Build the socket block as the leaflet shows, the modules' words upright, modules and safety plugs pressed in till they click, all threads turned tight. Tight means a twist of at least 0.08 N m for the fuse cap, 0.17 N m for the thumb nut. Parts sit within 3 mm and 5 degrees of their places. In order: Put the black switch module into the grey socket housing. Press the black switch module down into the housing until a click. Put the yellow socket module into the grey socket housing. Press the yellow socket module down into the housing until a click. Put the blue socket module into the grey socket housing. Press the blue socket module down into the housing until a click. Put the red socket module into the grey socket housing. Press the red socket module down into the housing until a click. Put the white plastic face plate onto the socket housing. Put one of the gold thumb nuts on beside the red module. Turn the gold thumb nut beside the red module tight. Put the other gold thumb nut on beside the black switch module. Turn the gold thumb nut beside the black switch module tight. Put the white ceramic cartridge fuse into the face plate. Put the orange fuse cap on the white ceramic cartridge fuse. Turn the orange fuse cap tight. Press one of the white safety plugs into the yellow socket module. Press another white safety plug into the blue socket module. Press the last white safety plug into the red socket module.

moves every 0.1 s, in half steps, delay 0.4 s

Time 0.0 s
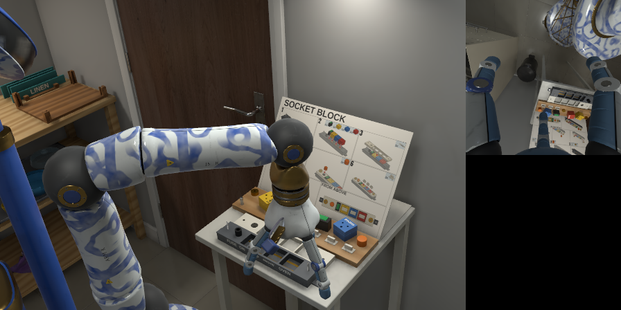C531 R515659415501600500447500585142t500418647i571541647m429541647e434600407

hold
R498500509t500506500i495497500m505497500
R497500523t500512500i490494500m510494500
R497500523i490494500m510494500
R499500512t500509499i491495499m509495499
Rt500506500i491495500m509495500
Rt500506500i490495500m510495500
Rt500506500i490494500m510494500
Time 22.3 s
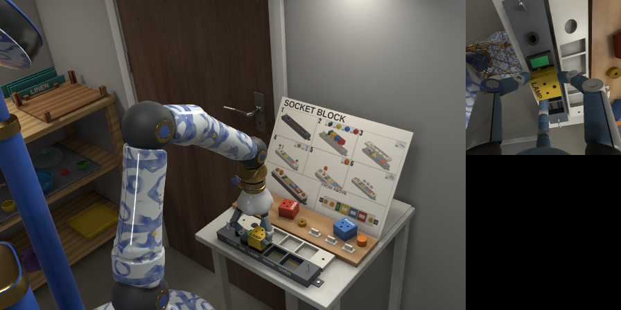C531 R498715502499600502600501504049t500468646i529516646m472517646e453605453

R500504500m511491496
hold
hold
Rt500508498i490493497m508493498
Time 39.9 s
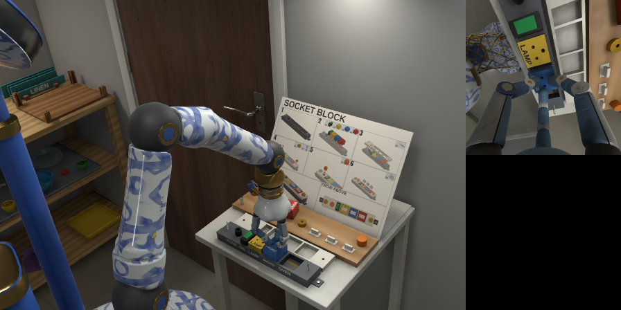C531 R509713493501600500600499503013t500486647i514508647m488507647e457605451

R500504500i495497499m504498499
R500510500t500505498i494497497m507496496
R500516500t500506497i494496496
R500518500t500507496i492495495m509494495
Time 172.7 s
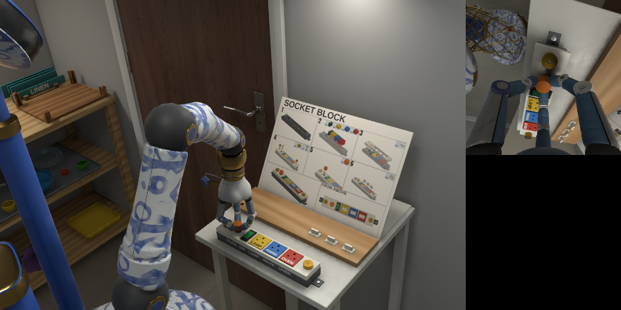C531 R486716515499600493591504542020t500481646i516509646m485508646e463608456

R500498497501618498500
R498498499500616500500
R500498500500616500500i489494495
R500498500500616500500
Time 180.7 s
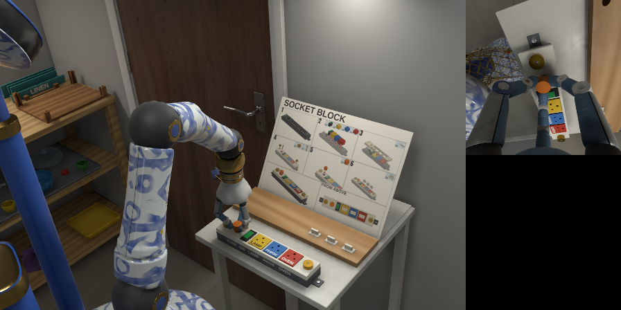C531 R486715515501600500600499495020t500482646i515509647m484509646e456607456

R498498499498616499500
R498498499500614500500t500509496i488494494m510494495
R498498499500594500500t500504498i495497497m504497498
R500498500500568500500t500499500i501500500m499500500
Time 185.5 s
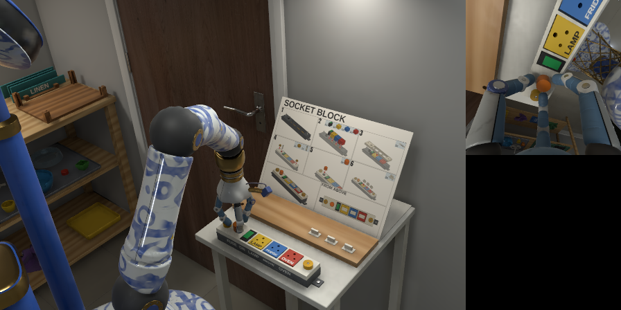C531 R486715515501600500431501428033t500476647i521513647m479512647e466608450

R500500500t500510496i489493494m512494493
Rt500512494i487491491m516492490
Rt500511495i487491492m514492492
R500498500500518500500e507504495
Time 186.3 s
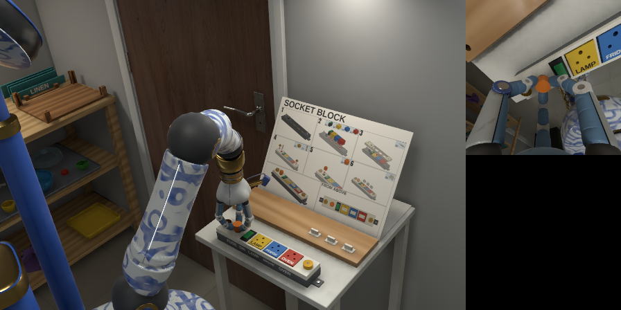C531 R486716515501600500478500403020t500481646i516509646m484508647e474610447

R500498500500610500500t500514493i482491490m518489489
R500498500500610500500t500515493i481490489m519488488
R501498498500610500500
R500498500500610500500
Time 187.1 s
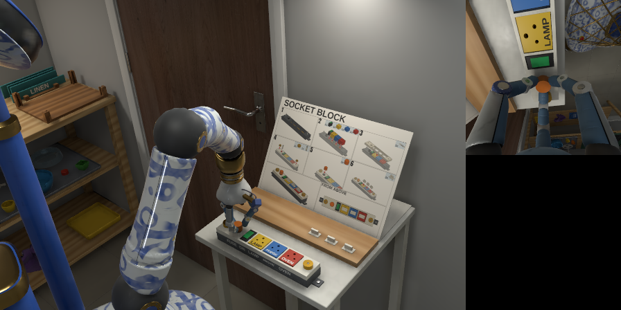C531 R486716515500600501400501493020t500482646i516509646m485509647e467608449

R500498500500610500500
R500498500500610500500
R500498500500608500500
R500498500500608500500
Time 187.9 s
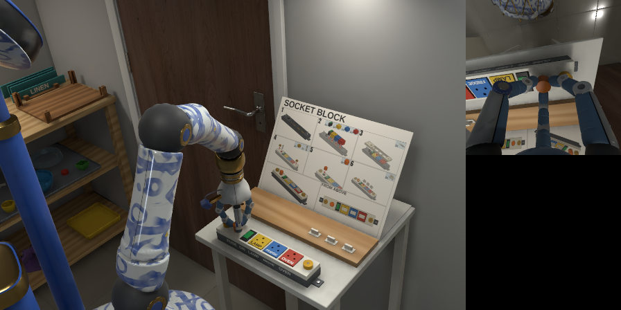C531 R486715515501600500495500600020t500482646i516509646m485509646e461607453

R500498500500608500500
R500498500500608500500
R501498498500610500500
R500498500500610500500
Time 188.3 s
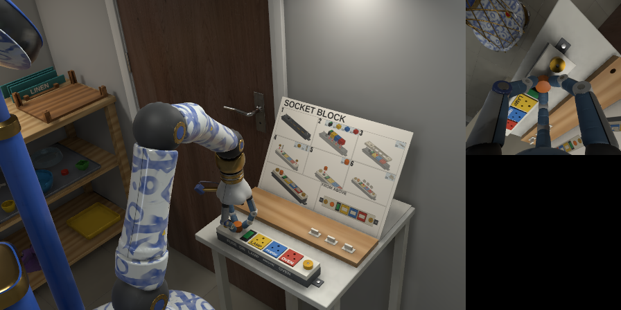C531 R486715515501600500568499573020t500482646i516509646m485509647e458607454

R500498500498610499500
R500498500498606499500
R500498500500598500500
R500498500501590498500
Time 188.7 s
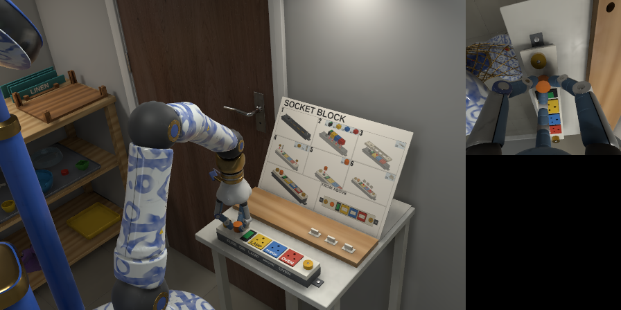C531 R486715515500600501600500503020t500482646i515509646m484508647e455607455

R500498500501582498500
R498498499500572500500
R500498500500564500500
R500498500500554500500
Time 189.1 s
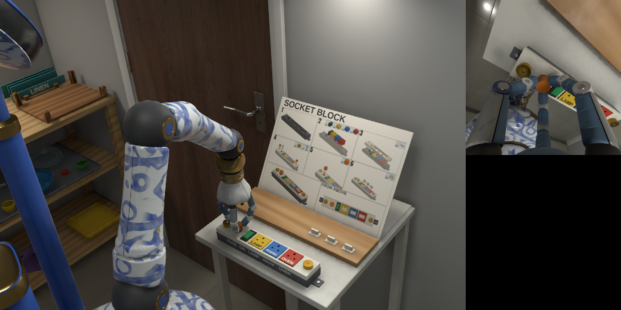C531 R486716515500600500574500433020t500482646i515509646m484508647e453607457

R500498500500548500500
R500498500500542500500t500510495i487494493m513491492
R500498500498536499500
R500498500500532500500
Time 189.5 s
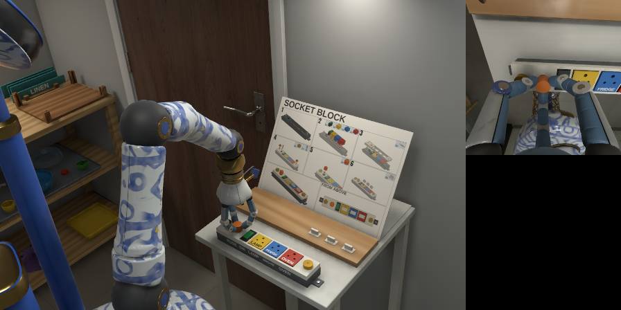C531 R486716515500600501529500404020t500482646i515509646m484508647e451607458

R500498500500528500500
R500498500500518500500
R500498500
hold
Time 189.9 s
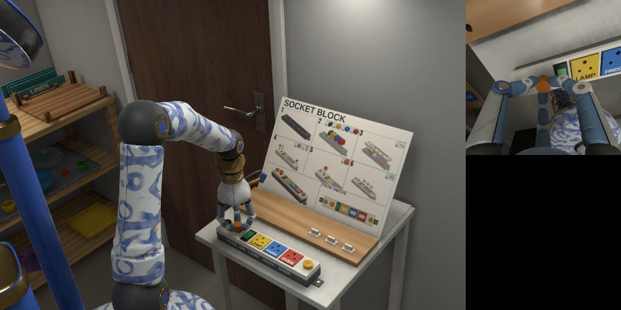C531 R485716515500600501501501400020t500481646i515509646m484508647e450607458

hold
hold
hold
R500496500
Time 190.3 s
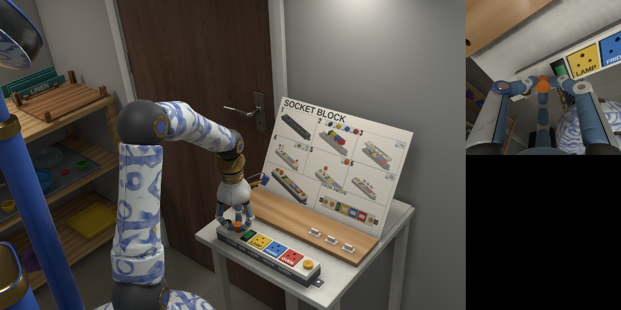C531 R485716515500600500484500401021t500481646i515510646m484509647e450607459

R501496498
Rt500510496i488492494
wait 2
R500496500500512500500
R500496500500524500500
R500496500500528500500
R500496500500526500500
R500496500500518500500
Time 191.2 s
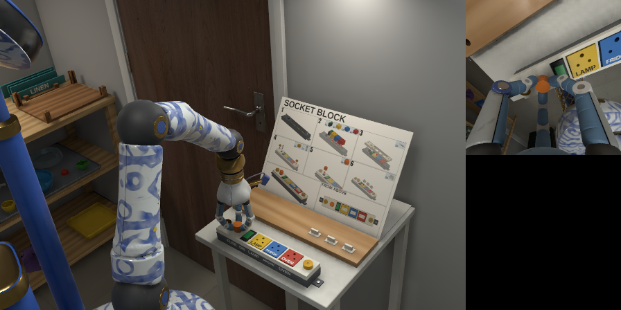C531 R486715515500600500485500401021t500481646i515509646m484508647e450607458

R500496500500510500500
Rt500512495i486494493m514490492
Rt500513494i484493491m515488491
Rt500514493i482492490m517487489
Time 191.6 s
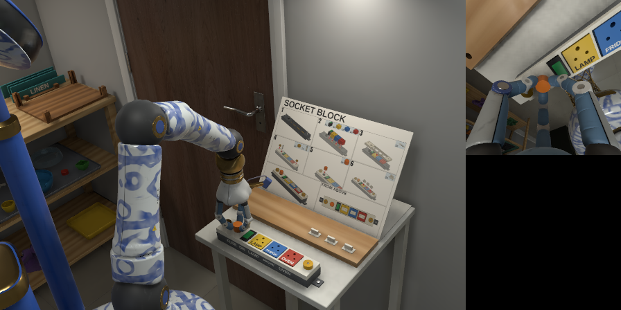C531 R485715515500600500466500406021t500481646i516509647m484509647e449607459

Rt500515493i481491489m518487489
hold
hold
R501496498
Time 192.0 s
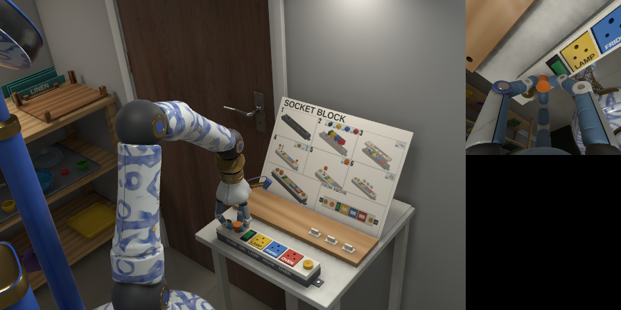C531 R485715515500600500463500407020t500481646i516509646m485509647e449607459

R501494498
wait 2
R501496498500510500500
R501496498500520500500
R501496498500522500500m518486488e484500508
R501496498500520500500e472502513
R500494500500514500500
R500494500501508498500e485502506
R501496498501504498500
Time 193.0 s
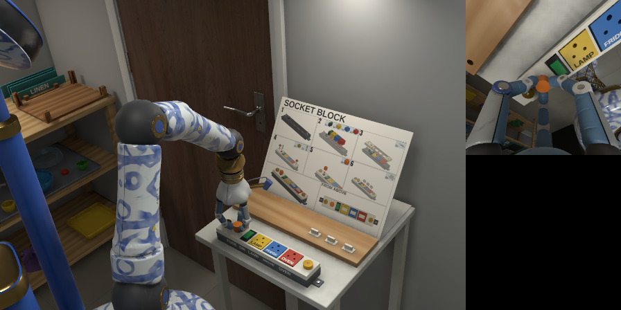C531 R485715515500600500457500410020t500482646i515509646m485509647e449607459

hold
hold
R501496498499508502500e485504509
R500496500500516500500e474506517
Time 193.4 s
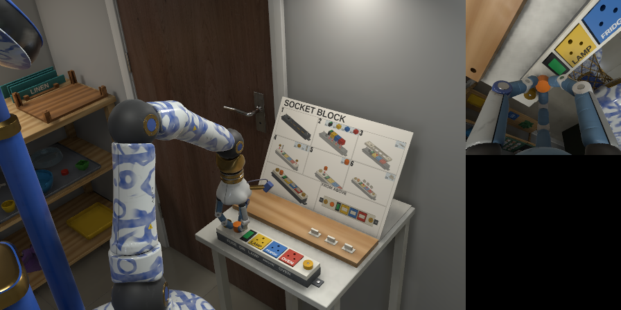C531 R485715515500600501448501414020t500482646i515509646m484509647e444607461

R500496500498516499500i482492490m517485488e472506516
R501494498498512499500
Re489504504
hold
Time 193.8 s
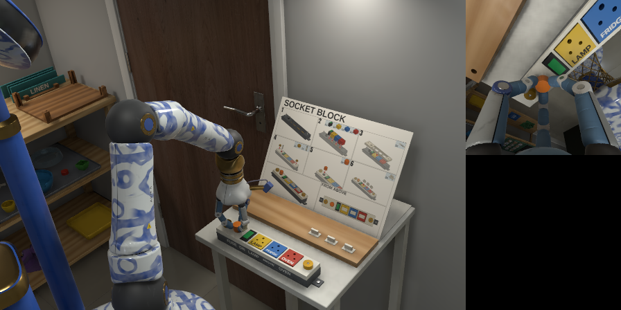C531 R485715515500600501447501415020t500481646i515509646m484509647e443608462

hold
hold
R501496498500486500500t500508497i490496496m509491495
R501496498500470500500t500499500i500500501m501500500
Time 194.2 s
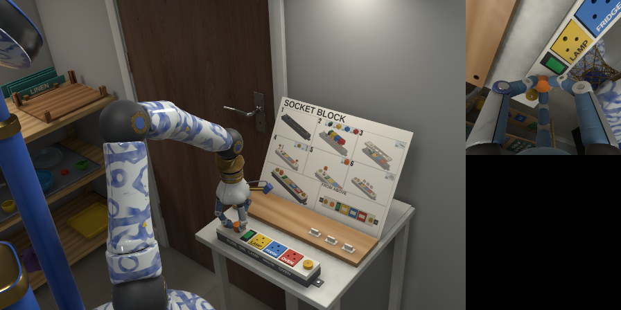C531 R485715515500600500439500420020t500481646i515508646m485509647e439609465

R501494498502464501500i501500500m499501500
R500492500500462500500t500499499i502500499
R500486500500462500500t500498499i502500499m499501499
R503482500500464500500i503501499m499501499
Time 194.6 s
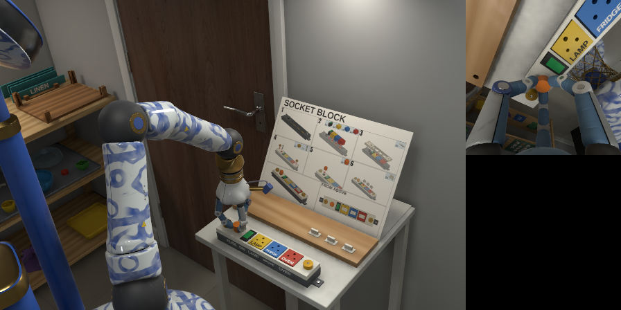C531 R485715515500600500443500418020t500481647i515509646m484509647e439609465

R514474498500472500500t500496500i505503500m496503499
R531472499500478500500t500502501i500500501m501500500
R550482498500452500500t500503499i495498499m506497498
R562496496499420502500t500501500i499500500m501499500
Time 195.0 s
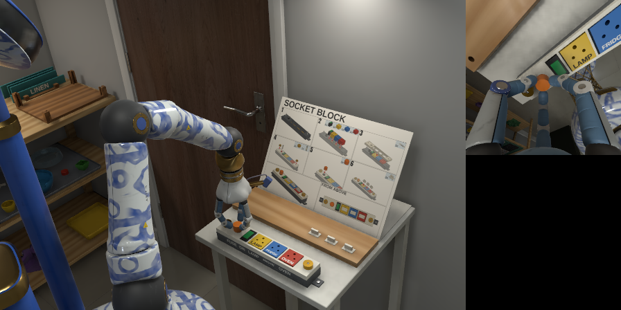C531 R486714515501600500463500407024t500479646i517509646m482510647e440608463

R565506498500400500500t500503499i496498499m503498499
R562508498500394500500t500508497i491495496m508495496
R561508497500392500500t500501500i498499500m501499500
R561510497502392501500t500505498i492496497m508495497
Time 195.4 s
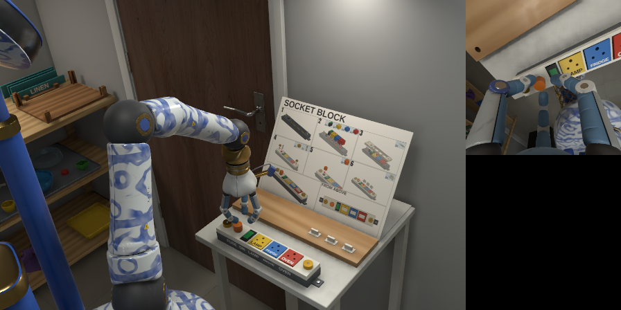C531 R491709515501600500492500400026t500479646i519510647m482511646e443607462

R561510497502392501500t500496503i506503503m495503503
R561508497500392500500t500497502i505503502
R561508497501392498500
R559510496503392500500
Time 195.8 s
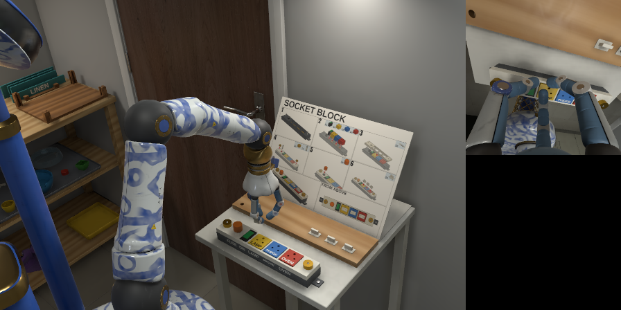C531 R503710514501600500554500416015t500484645i513507644m487508644e453610465

R559510496502392501500
R560510499500394500500
R560510499501406498500
R560512499501422498500
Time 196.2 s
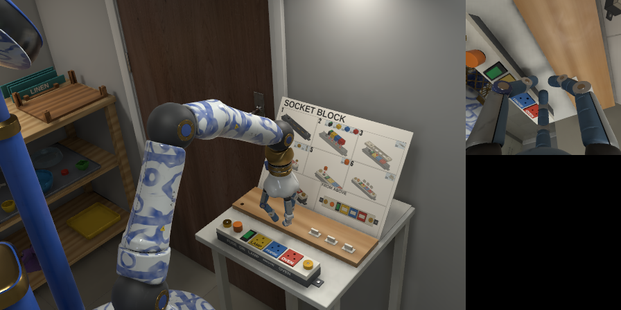C531 R516712514500600500598499478020t500481647i515509646m485509646e463614466

R548512497500454500500e532522508
R531510499500482500500e518516509
R514508498
R506506499
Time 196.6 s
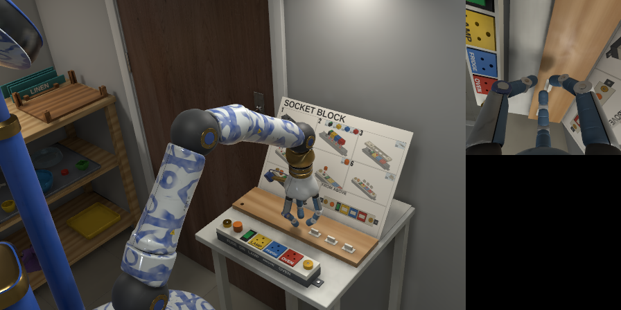C531 R530714513500600500581500558023t500480647i517510646m483510647e474618466

R500504500
hold
R500500500
hold
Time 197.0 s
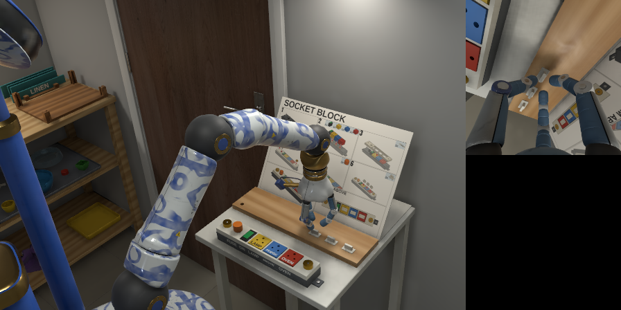C531 R538717513500600500567500574023t500480647i517510646m483510647e479622467

hold
hold
hold
hold
R498502499
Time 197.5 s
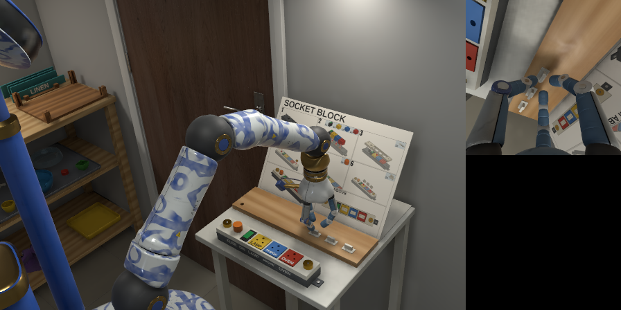C531 R538717513501600500567499574023t500480647i517510646m483510647e479622467

R498504499
hold
R500500500
hold
R500502500
R500514500
R500524500
R500524500
R500516500
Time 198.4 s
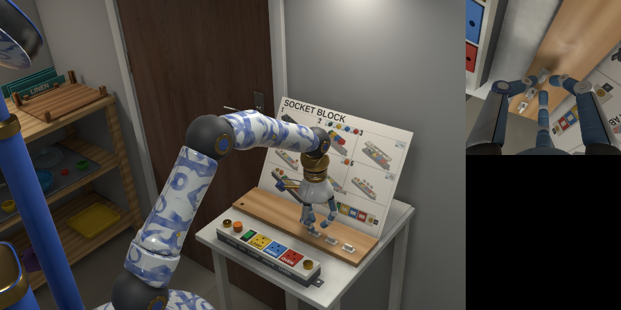C531 R538718513501600500567499574023t500480647i517510646m483510647e479622467

R500508500
hold
hold
Rt500505500i496498500m505497500
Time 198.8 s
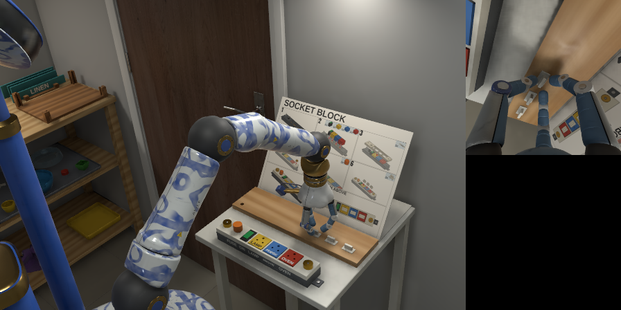C531 R538722513501600500567500574023t500480647i517510646m483510647e480623468

hold
Rt500506500i496498500
Rt500506500i496497500m505497500
Rt500505500i496497500m505497500
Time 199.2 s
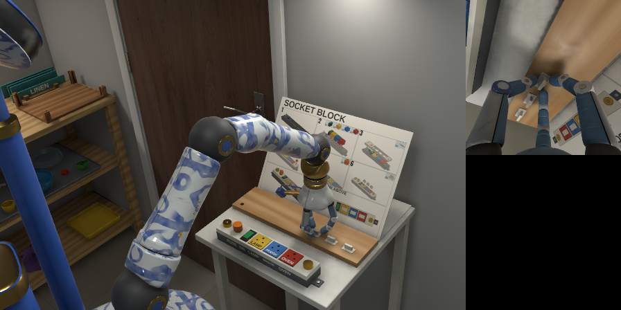C531 R538723513501600500567500574023t500480647i517510646m483510647e480624468

Ri496497500m505497500
Rt500503498i498499498m503498498
Rt500506496i494496496m506496495
Rt500510495i491494494m509493493
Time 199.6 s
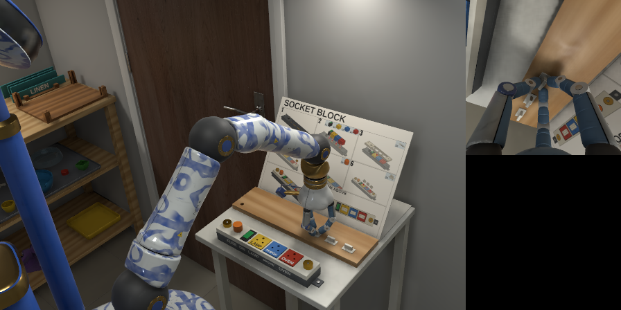C531 R538723513501600500567499574012t500487647i513508647m488507647e480624468

Rt500510495m509492494
Rm507493495
Ri495494497m506493496
Ri496494497m505492496
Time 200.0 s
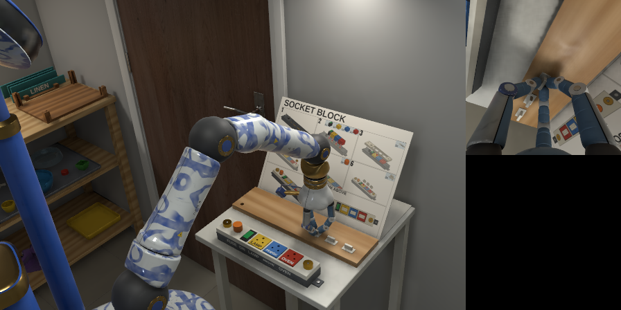C531 R538723513501600500567499574007t500488647i510507646m492506646e480624468

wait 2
R500496500
R500490500
R500484500
R496478499i497493497m504491496
R481474495
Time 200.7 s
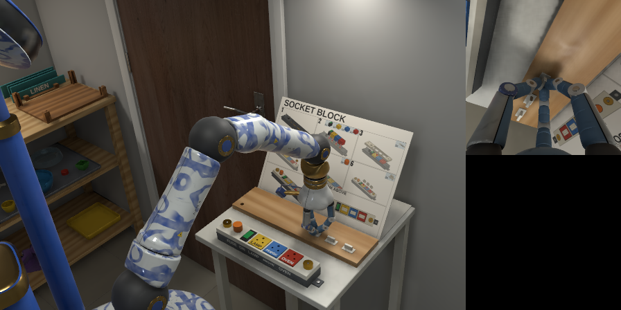C531 R538723513501600500567500574004t500489646i508506645m493506645e480624468

R460472489
R431474481499500502500
R406476474498500503500
R394478470496500505500
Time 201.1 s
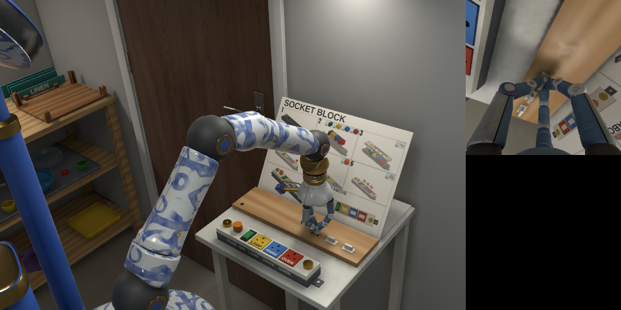C531 R538720513501600500567499574004t500488646i508506645m493506645e479623467

R394482470495500503500t500510495i498493498m503491497
R407486475495500503500
R425490479
R448496485
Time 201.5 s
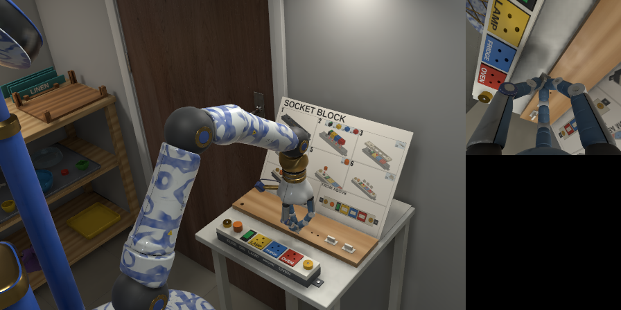C531 R522714508500600500567500574004t500488647i508505645m493505645e470614462

R466500491
R482504496
R494504498t500511494i499493497
R500504500
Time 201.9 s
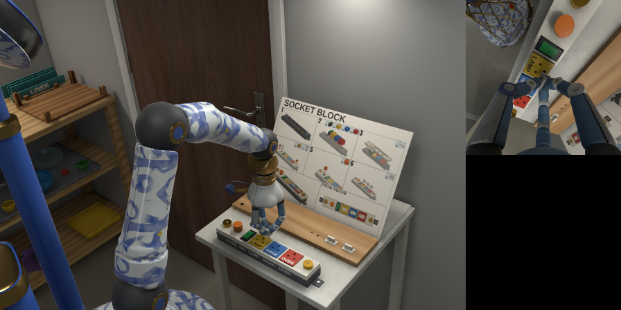C531 R505712504499600498567502574004t500488647i508505645m493505646e459607454

R500502500499500502500
hold
R500500500
hold
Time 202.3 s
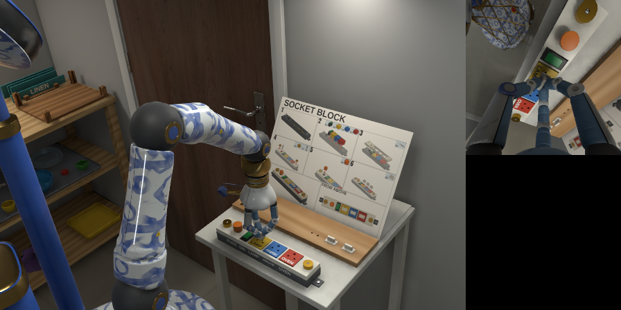C531 R500712502498600497567503574004t500488647i508505645m493505646e457606452

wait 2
R503502500499498502500
R503506500
R503512500500500503500t500512494i499494498
R501516498
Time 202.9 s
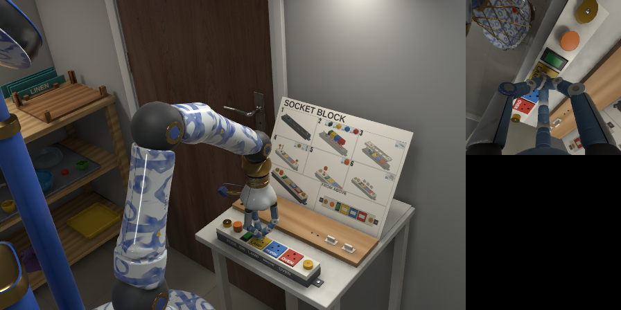C531 R500713503498600497567504574004t500488647i508505645m493505646e458606453

hold
hold
R500500500
hold
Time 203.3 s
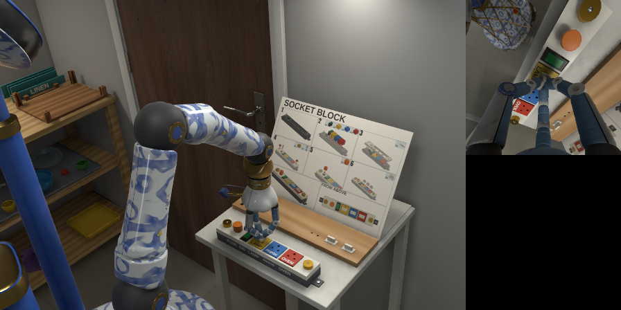C531 R501714503496600496567505574004t500488647i508505645m493505646e459607454

hold
hold
R500504500
R500510500
R500516500
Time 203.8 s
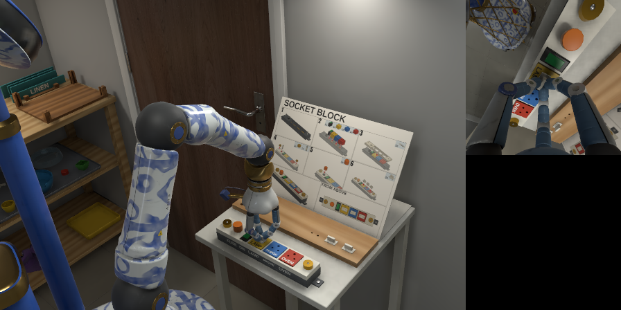C531 R501715503496600497567505574004t500488647i508505645m493505646e459607455

R500518500
R500522500
R498528499t500510496i493496496m508495495
R498526499
hold
